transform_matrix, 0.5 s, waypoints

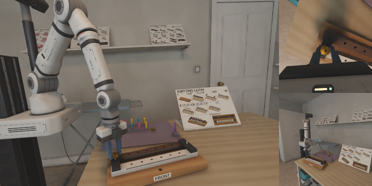R 447 -226 97, 1 -1 -100, 77 63 0, 29. Base. Camera 550 -695 406, 2 99 -15, 100 -3 -6
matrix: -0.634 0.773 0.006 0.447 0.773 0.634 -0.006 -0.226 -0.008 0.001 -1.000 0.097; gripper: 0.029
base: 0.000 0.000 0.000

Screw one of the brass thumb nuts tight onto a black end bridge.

matrix: -0.634 0.773 0.006 0.448 0.773 0.634 -0.006 -0.226 -0.008 0.001 -1.000 0.089; gripper: 0.000
